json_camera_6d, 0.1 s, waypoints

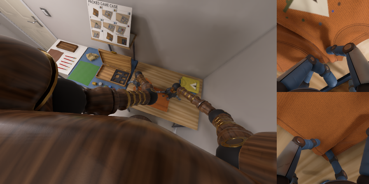R 371 53 1163, 0 36 93, 33 -88 34, 28, tips 0 -24 179, 146 0 157, 0 24 179, -145 0 159. L 2 -72 1214, 0 37 93, -33 88 -34, 37, tips 0 26 176, -26 0 114, 0 -30 179, -140 0 160. Base. Head 18 69. Camera 1127, 0 -36 -93
{"right": {"position": [0.371, 0.053, 1.163], "rotation": [-0.942, -0.311, 0.122, 0.334, -0.878, 0.341], "gripper": 0.028, "thumb": [0.000, -0.024, 0.179], "index": [0.146, 0.000, 0.157], "middle": [0.000, 0.024, 0.179], "ring": [-0.145, 0.000, 0.159]}, "left": {"position": [0.002, -0.072, 1.214], "rotation": [0.943, 0.310, -0.121, -0.332, 0.878, -0.344], "gripper": 0.037, "thumb": [0.000, 0.026, 0.176], "index": [-0.026, 0.000, 0.114], "middle": [0.000, -0.030, 0.179], "ring": [-0.140, 0.000, 0.160]}, "base": [0.000, 0.000, 0.000], "head": [0.319, 1.197]}

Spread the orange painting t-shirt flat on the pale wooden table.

{"right": {"position": [0.371, 0.055, 1.167], "rotation": [-0.942, -0.311, 0.125, 0.335, -0.876, 0.347], "gripper": 0.028, "thumb": [0.000, -0.024, 0.179], "index": [0.146, 0.000, 0.157], "middle": [0.000, 0.024, 0.179], "ring": [-0.146, 0.000, 0.158]}, "left": {"position": [0.002, -0.070, 1.217], "rotation": [0.943, 0.310, -0.121, -0.333, 0.878, -0.344], "gripper": 0.038, "thumb": [0.000, 0.027, 0.176], "index": [-0.026, 0.000, 0.115], "middle": [0.000, -0.029, 0.180], "ring": [-0.140, 0.000, 0.161]}, "base": [0.000, 0.000, 0.000], "head": [0.319, 1.197]}
